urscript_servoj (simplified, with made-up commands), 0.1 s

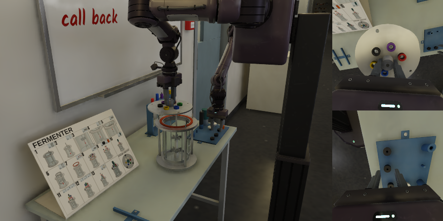R joints 57 57 -128 90 -23 -17 -148, 278 -348 58, 0 0 -100, 100 -7 0, 40. L joints 91 16 -109 102 -71 -3 -25, 405 20 322, -1 0 -100, -34 -94 0, 31. Torso joints 942. Base. Camera -51 1050 691, 39 -85 -34, -91 -41 -2
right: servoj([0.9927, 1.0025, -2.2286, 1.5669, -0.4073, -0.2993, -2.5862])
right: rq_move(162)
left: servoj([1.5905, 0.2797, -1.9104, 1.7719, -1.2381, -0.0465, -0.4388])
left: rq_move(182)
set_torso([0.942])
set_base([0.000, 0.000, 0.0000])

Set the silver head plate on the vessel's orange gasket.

right: servoj([0.9997, 1.0091, -2.2299, 1.5805, -0.4125, -0.3070, -2.5846])
left: servoj([1.5863, 0.1725, -1.9048, 1.7198, -1.2398, -0.0317, -0.3458])
left: rq_move(254)
set_torso([0.939])
set_base([0.000, 0.000, -0.0004])
